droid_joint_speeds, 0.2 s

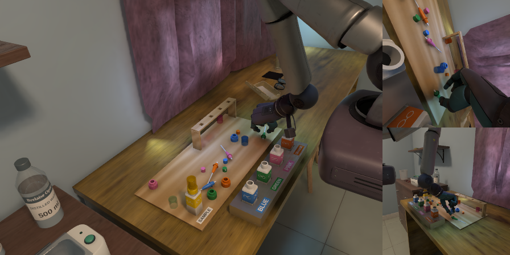R joints 14 64 -19 128 -19 -61 -27, 401 -193 53, 16 -48 -87, 95 31 0, 11, tips 15 28 124, 16 64 125, 6 44 74, -10 40 66, -21 39 59. Torso joints 761. Base. Camera 61 619 635, 53 -65 -54, -81 -58 -9

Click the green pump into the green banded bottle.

[0.02, 0.24, 0.05, -0.13, 0.09, -0.10, -0.03, 0.88, 0.000, 0.000, 0.000, 0.000, 0.000, 0.000, 0.000, 0.000, 0.000, 0.000, 0.000, 0.000, 0.000, 0.000, 0.000, 0.000, 0.000, 0.000, 0.00]
